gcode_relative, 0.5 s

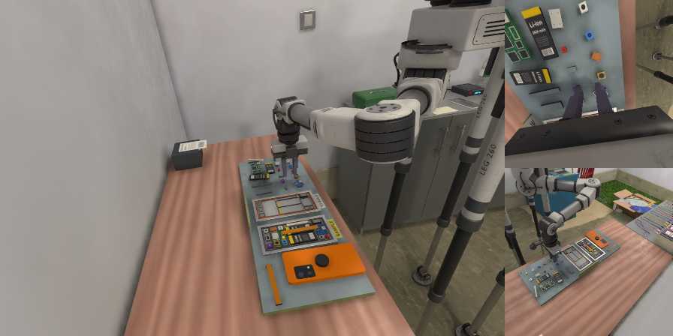R 583 -88 51, 0 1 -100, -100 1 0, 23. Base. Camera 750 642 544, -5 -85 -53, -99 12 -11

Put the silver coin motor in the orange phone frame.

G91 G1 X18.0 Y-103.3 Z0.3 A-0.3 B0.3 C-0.5 S23.0
